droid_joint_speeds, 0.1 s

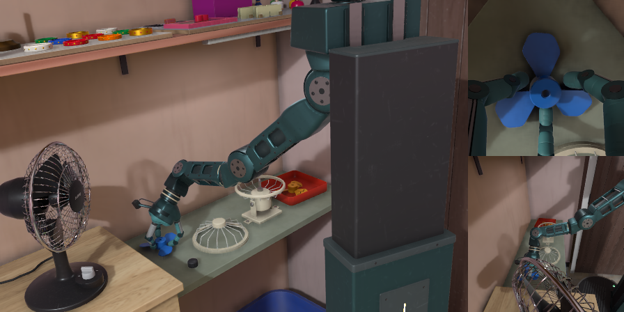R joints -31 43 38 45 -72 69, 534 365 804, 24 19 -95, 56 -83 -3, 47, tips 0 -32 153, 28 16 152, -27 16 152. Torso joints 690. Base. Camera -799 524 1549, 89 -29 -34, -33 -94 -9

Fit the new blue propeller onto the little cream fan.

[0.00, -0.01, 0.03, 0.00, -0.01, 0.00, 0.67, 0.000, 0.000, 0.000, 0.000, 0.000, 0.000, -0.001, 0.006, 0.011, 0.000, 0.000, 0.000, 0.00]
